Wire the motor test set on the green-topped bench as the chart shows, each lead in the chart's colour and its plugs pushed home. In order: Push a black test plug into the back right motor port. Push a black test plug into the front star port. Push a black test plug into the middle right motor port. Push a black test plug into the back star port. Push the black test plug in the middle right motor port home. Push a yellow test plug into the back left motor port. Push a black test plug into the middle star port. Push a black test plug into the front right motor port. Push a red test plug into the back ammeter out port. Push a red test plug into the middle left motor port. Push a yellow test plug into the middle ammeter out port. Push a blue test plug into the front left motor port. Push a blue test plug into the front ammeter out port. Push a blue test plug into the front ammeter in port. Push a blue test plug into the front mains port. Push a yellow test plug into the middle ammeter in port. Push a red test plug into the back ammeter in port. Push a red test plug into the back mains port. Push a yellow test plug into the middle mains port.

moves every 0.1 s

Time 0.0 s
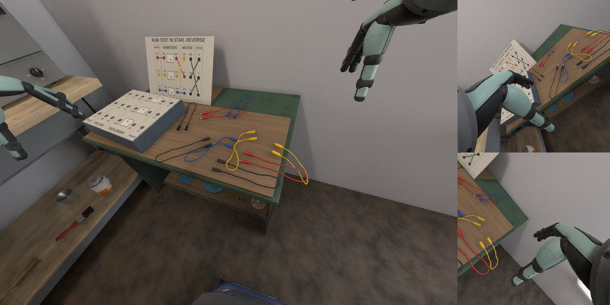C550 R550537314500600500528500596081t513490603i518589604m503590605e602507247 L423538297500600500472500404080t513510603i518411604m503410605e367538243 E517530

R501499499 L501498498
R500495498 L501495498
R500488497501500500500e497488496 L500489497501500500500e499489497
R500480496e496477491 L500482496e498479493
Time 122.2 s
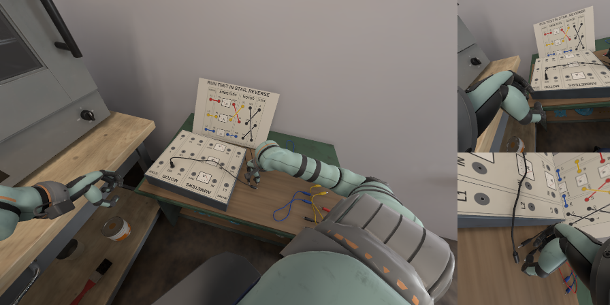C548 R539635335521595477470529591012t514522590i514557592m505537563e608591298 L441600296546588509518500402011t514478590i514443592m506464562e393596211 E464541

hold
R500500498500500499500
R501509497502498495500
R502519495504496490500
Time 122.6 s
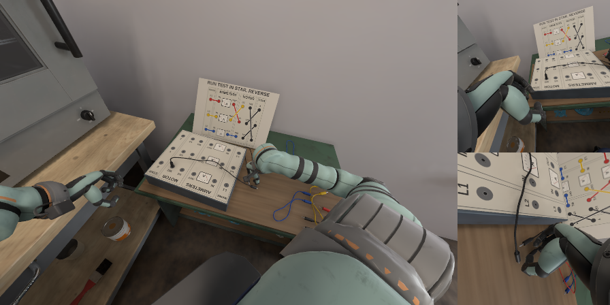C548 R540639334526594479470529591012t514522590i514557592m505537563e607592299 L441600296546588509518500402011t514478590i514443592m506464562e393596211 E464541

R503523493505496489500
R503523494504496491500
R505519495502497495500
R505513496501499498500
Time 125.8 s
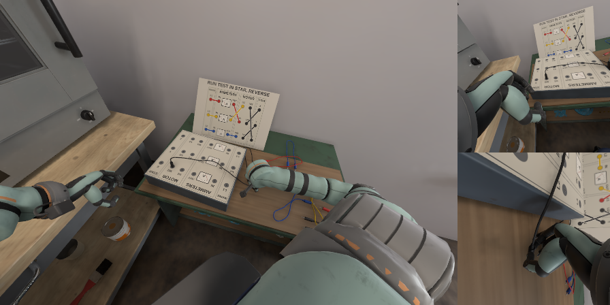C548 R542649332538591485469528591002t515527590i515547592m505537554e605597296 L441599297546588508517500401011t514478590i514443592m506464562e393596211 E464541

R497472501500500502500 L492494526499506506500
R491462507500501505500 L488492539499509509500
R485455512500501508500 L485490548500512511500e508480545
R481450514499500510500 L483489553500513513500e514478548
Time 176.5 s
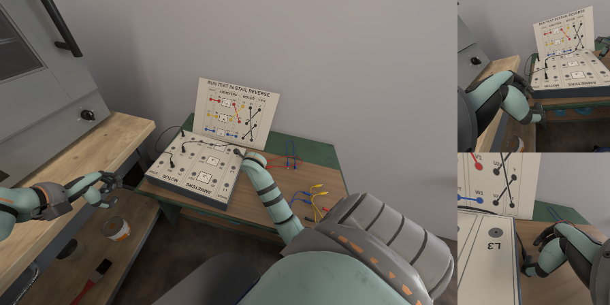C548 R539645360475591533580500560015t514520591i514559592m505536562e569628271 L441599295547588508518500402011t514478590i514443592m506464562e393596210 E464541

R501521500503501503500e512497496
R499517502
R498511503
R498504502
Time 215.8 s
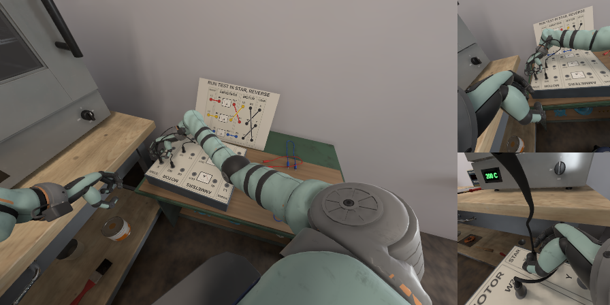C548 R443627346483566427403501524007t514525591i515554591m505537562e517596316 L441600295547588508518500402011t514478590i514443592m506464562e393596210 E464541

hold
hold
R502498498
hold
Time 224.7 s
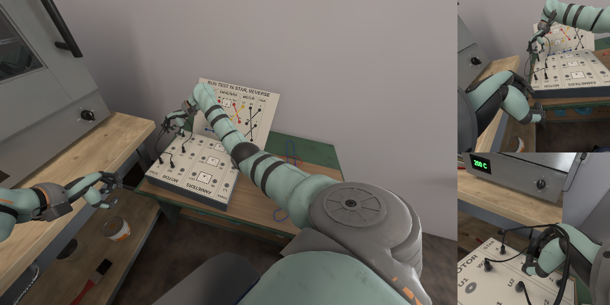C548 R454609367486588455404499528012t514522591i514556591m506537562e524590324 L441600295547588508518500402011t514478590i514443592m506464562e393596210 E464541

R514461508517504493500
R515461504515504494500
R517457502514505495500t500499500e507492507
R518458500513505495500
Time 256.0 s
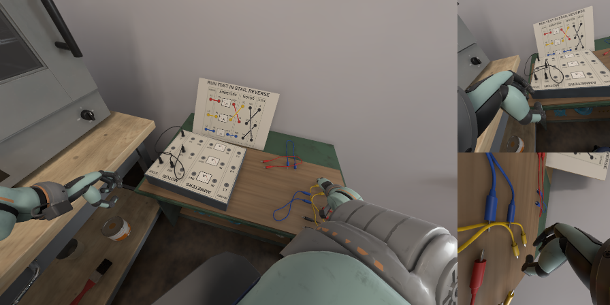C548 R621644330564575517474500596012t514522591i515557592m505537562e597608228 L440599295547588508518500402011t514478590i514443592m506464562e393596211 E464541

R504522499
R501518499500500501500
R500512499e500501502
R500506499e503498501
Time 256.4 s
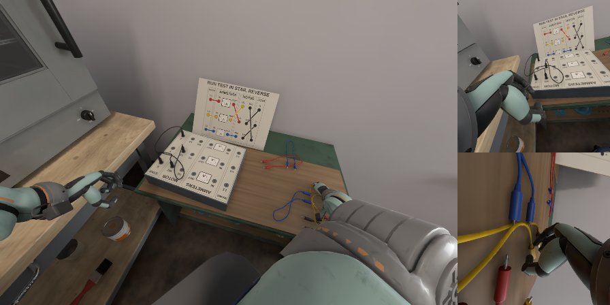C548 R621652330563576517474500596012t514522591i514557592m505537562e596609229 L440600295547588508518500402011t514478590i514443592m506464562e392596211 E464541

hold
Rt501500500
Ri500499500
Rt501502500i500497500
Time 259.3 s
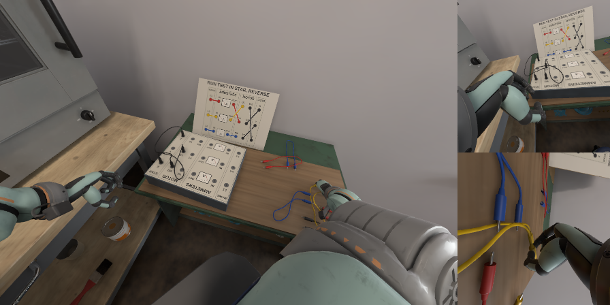C548 R620645330559579517472500596001t515530590i515550592m505537555e600606228 L440600295547588508518500402011t514478590i514443592m506464562e392596211 E464541

R481451501496493513500t501507497i502492497m500501498
R475447502495492516500t501508496i502492496
R473446502494491518500t501509495i501491495
R468449502492490518500i501490495
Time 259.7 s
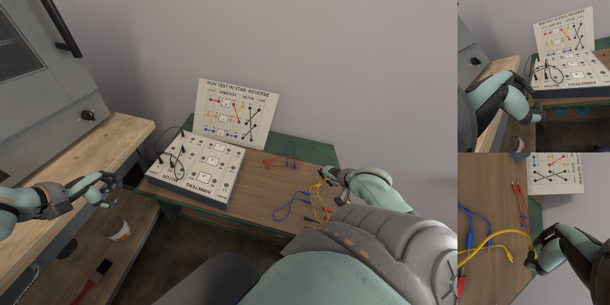C548 R608623331536592516460500592001t515530590i515550592m505538553e616587231 L440600296547588508518500402011t514478590i514443592m506464562e392596211 E464541

R462456502492490518500e523468523
R453473503492491517500t501510495e512491526
R445489504493492515500
R441496504493493513500
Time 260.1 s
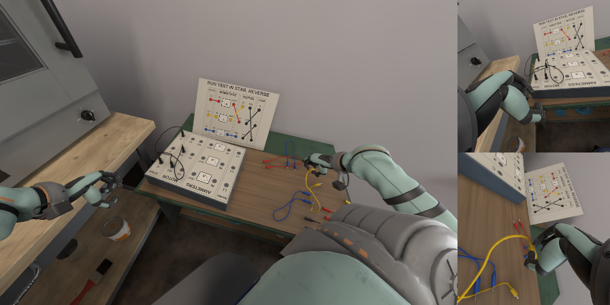C548 R585614333513599507449500586001t514530590i516550592m505538553e624579243 L440600295546588508518500402011t514478590i514443592m506464562e392596211 E464541

R441498504492493513500
R441498503492492513500
R441498504492492513500e499505546
R440498504491493513500e495507550
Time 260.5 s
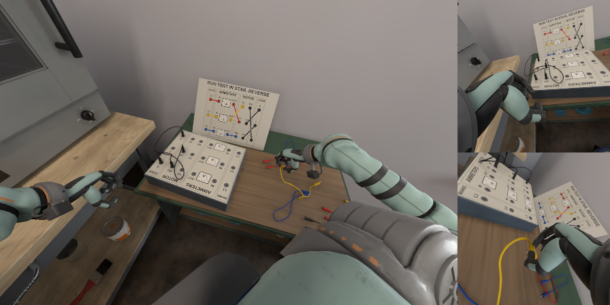C548 R558614334494600495439501579001t514530590i516550592m505538553e625578262 L440600295546588508518500402011t514478590i514443592m506464562e392596211 E464541

R440498504491493513500
R441498507491492513500
R442498511490492513500
R443499516489492513500e472510556
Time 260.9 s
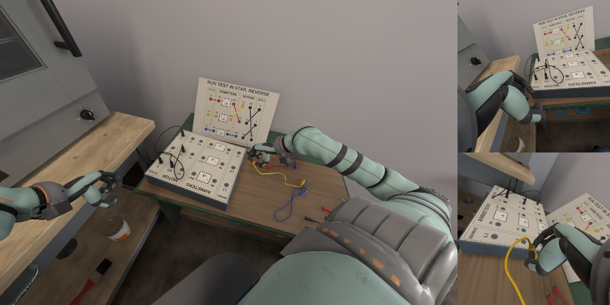C548 R532614337478595477430501572001t514530590i516550592m505538553e620579286 L441599295546588508518500402011t514478590i514443592m506464562e392595211 E464541

R444499522488492513500e465517553
R444499524488491513500e459520549
R444500524487491513500e453523544
R444500524487492513500e446525539
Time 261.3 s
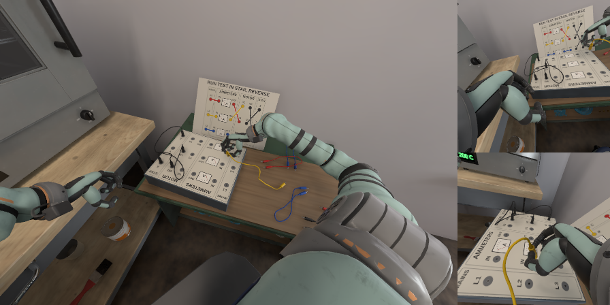C548 R507614347466583455421501561001t514530590i516550592m505538553e602587308 L441599295546588508518500402011t514478590i514443592m506464562e392595210 E464541

R443501523487492512500e441524534
R443505515487492511500e439522527
R444510506488493509500e440521518
R451516490490494507500t503510494
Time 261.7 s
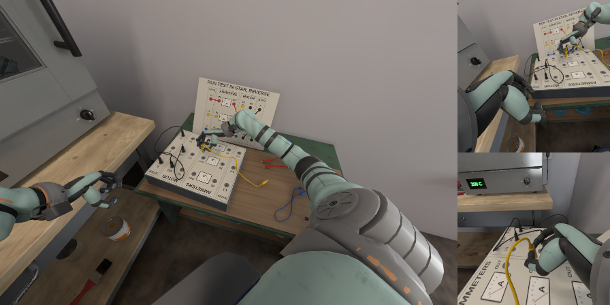C548 R483618352462566435414501551001t514530590i516550593m505538553e577597319 L441599295546588508518500402011t514478590i514443592m506464562e393595210 E464541

R458520476493496506500
R464516474496498504500
R470509476
R477503482
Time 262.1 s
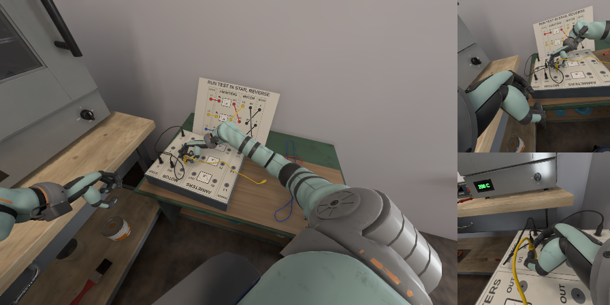C548 R468625341462560430412500548001t515530590i516550593m505538553e565604318 L441599295546588508518500402011t514478590i514443592m506464562e393595210 E464541

R484500487t502508496i501492495
R492500493t502505497i500495497m500500499
R498499497t500504498i500494497
R500498499
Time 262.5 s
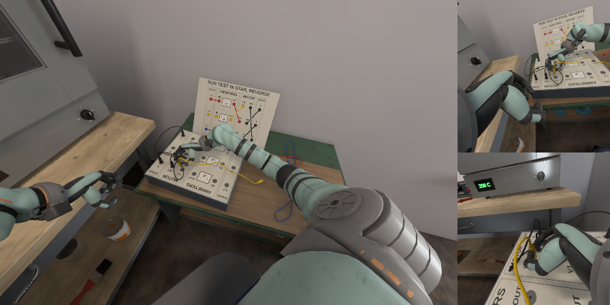C548 R465625339462561430412500548002t515530590i515550592m505538552e563605317 L441599295547588508518500402011t514478590i514443592m506464562e393595210 E464541

Rt500505498
Rm500500501
hold
hold
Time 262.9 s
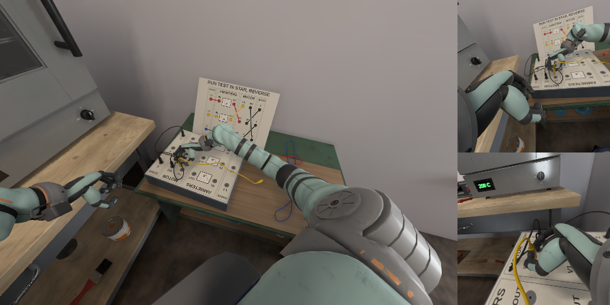C548 R465625339462561430412500548002t515529590i515549592m505538553e563605317 L441599295547588508518500402011t514478590i514443592m506464562e393595210 E464541

hold
R502501499496500503500
R503504500492500505500
R502503500494500503500
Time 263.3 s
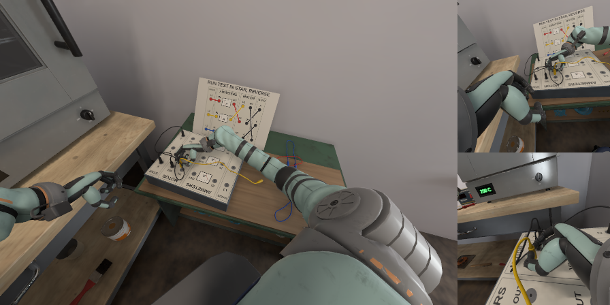C548 R466626339459555427412499548002t515529590i515549592m505538553e562607316 L441599295547588508518500402011t514478590i514443592m506464562e393595210 E464541

hold
hold
hold
hold
hold
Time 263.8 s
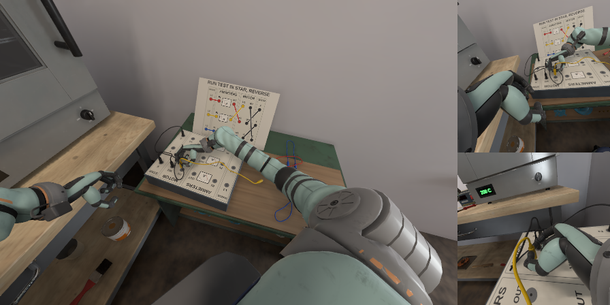C548 R466626339459553426412500548002t515529590i515549592m505538553e562607316 L441599295547588508518500402011t514478590i514443592m506464562e393595210 E464541

R500499498
R500502498500500501500
R500504499
R501503499
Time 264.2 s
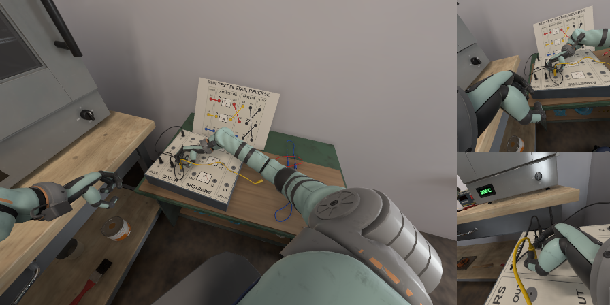C548 R466628339459553426412499548002t515529590i515549592m505538553e561608315 L441599295547588508518500402011t514478590i514443592m506464562e393595210 E464541

R501502499
R500501499
hold
Ri501494497
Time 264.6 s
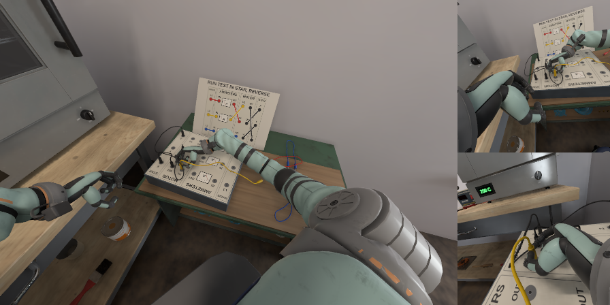C548 R466628339459553426412499548002t515529590i515549592m505538553e561608315 L441599295547588508518500402011t514478590i514443592m506464562e393596210 E464541

Rt500507497i501493496
Rt501508497i502492496
R501500499t501511495i502489494
R501502498t502516491i503485490
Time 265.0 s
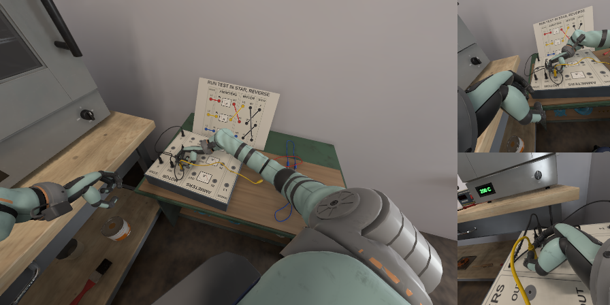C548 R466629339459553426412499548002t515529590i515549592m505538553e561608315 L441599295547588508518500402011t514478590i514443592m506464562e393596210 E464541

R501503498t502519488i504482487
R501504499
R501505499
R501504499
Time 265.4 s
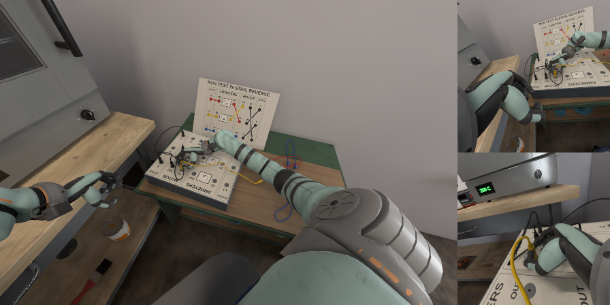C548 R466630339459553426412499548001t515530590i516549592m505538553e561609314 L441599295547588508518500402011t514478590i514443592m506464562e393596210 E464541

hold
R501503499
hold
hold
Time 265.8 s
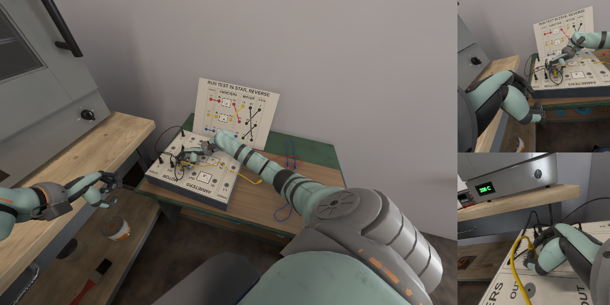C548 R466630339458553426412498548001t516530590i516549592m505538553e561609315 L441599295547588508518500402011t514478590i514443592m506464562e393596211 E464541

R501502499t502518489i504483488
R501500499t501513492i502488492m500499502
R500499499t499503498i500497498m500499506
R500498499t499496500i499504500m500500506
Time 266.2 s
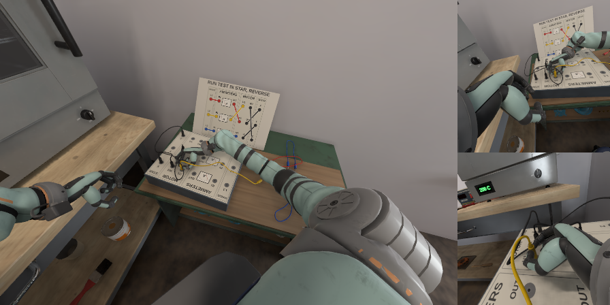C548 R466630339459553426412499548001t516530590i516549592m505537555e561609314 L441599295547588508518500402011t514478590i514443592m506464562e393596210 E464541

R500495499t498495500i499505500m500500505
R500493499t499495501i499505500m500500505
R500491499m500500504
R500490499t500499500i500501500
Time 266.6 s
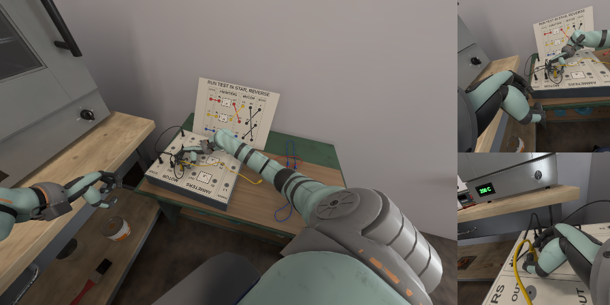C548 R465628339459553426412499548008t514525591i515554592m505537562e561608315 L441599295547588508518500402011t514478590i514443592m506464562e393595210 E464541

R500492499t500501500
R500494499t500501500i500499500m500500499
Rm500500499
hold
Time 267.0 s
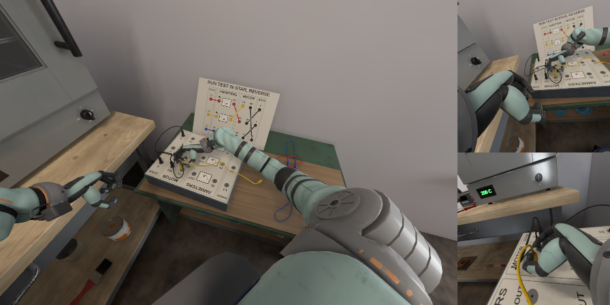C548 R465626339459553426412499548008t514525591i515554592m505537562e562607315 L441599295547588508518500402011t514478590i514443592m506464562e393595210 E464541

hold
R501499499t500504500i500495500
R501500499
Ri501495500
R500500499
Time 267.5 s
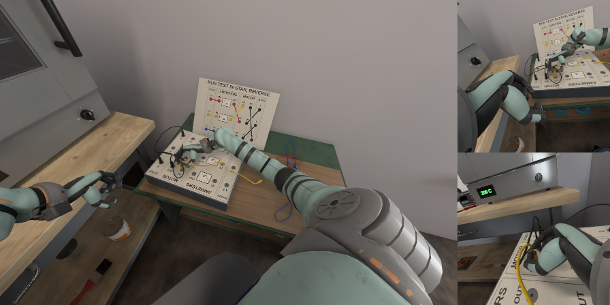C548 R465626339459553426412499548002t515529591i515549592m505537562e562607315 L441599295547588508518500402011t514478590i514443592m506464562e393595210 E464541

Rt500502500i500498500
Rt500500499i500499500
R501501499t501503498i501495498
R501502499t501507496i502491495m500500497
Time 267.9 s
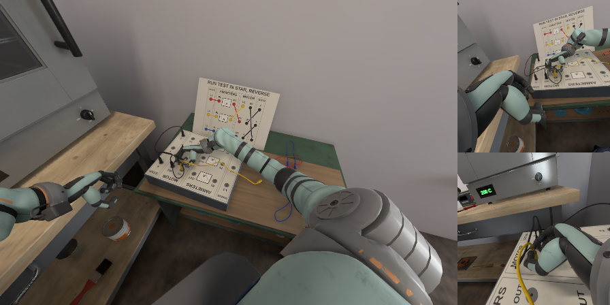C548 R465627339459553426412499548000t515530590i516547592m505537562e562608315 L441599295547588508518500402011t514478590i514443592m506464562e393595210 E464541

R500503499t501509496i502490495
R500504499t500509495i501491495
R500505499t500507497i500493497m500500497
R499506498t499506498i498495498
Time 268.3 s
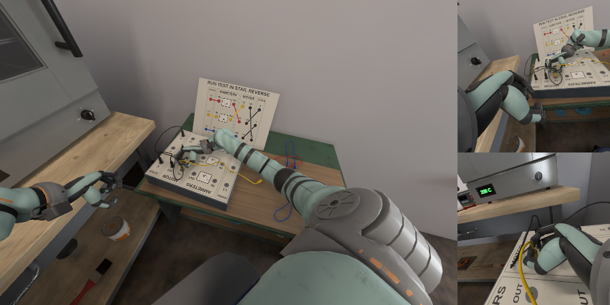C548 R465628339458553426412499548000t518532588i519544590m506537558e561608315 L441599295547588508518500402011t514478590i514443592m506464562e393596211 E464541

R499507498t498504499m500500497
R500507498i498496498m500500497
Rt497502500
R501507499t497501500i499497499m500500498
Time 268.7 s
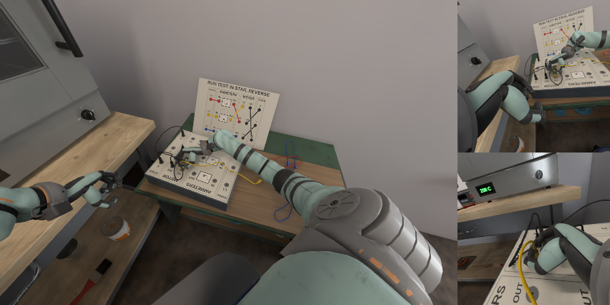C548 R465629339458553426412498548000t517532589i516544590m506537555e560608315 L441599295547588508518500402011t514478590i514443592m506464562e393596211 E464541

Rt498501500m500501498
Ri500498500m500501499
Ri500499500
Rt498501500m500500501
Rm500499502
R500499500500500500500
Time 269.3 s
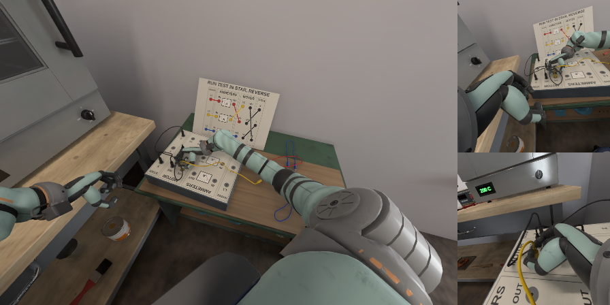C548 R464629339458553426412498548000t517531589i516544590m506537554e560609315 L441599295547588508518500402011t514478590i514443592m506464562e393596211 E464541

hold
hold
hold
hold
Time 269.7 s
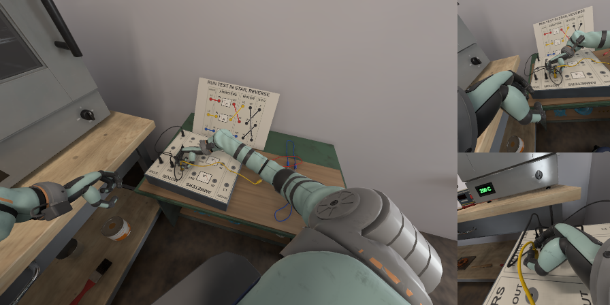C548 R464629339458553426412498548000t516531589i516544591m506537555e560608315 L441599295547588508518500402011t514478590i514443592m506464562e393596211 E464541

R500499499
hold
hold
hold
R500499499
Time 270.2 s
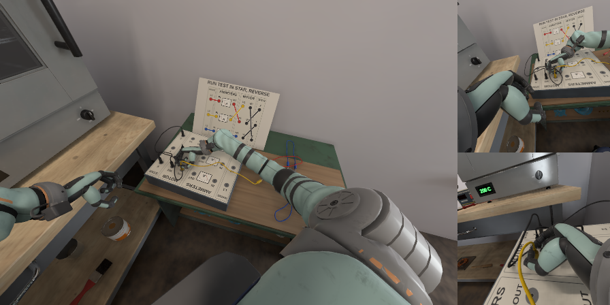C548 R464629338458553426412498548000t516531589i516545591m506537555e561608315 L441599295547588508518500402011t514478590i514443592m506464562e393596210 E464541

hold
hold
hold
Rt499502500m500500501
R501502499t499499500i500502500m499500503
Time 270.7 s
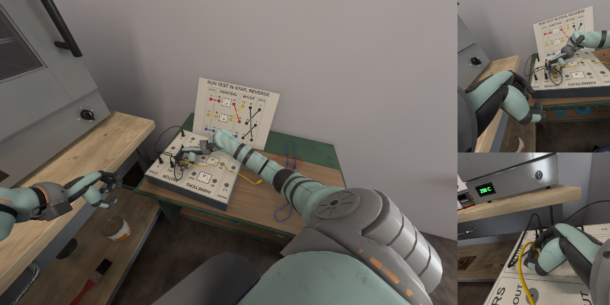C548 R464629338458553426412498548000t516531589i516545591m506537555e561608315 L441599295547588508518500402011t514478590i514443592m506464562e393596210 E464541

R502505499t499495502i499508501m499500505
Rt498492502i498511501m500500505
R501503499499500499500t498492502i498510501m500500506
Rt499495500i499506500
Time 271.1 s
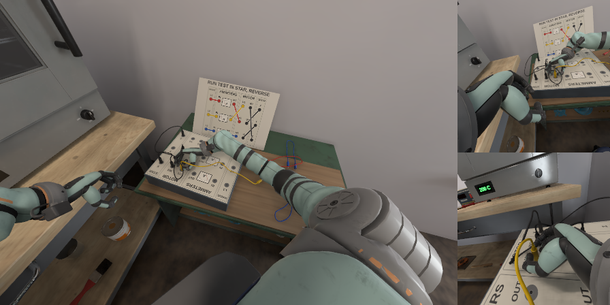C548 R465630338459553426412499548009t515524591i514555592m505536561e561609314 L441599295547588508518500402011t514478590i514443592m506464562e393595210 E464541

Rt500498499i500502500m500500502
Rt500500499
hold
hold
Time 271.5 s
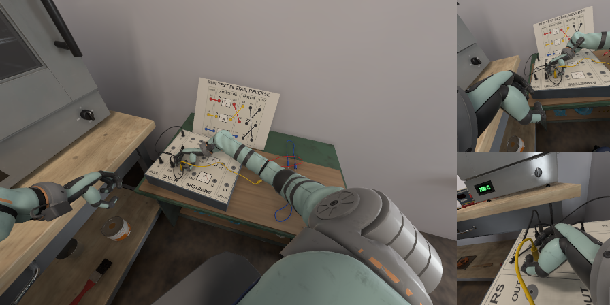C548 R465630338459553426412499548011t514522590i514557592m505536563e561609314 L441599295547588508518500402011t514478590i514443592m506464562e393595210 E464541

hold
hold
R502496501
R505488507
R511479512501499500500
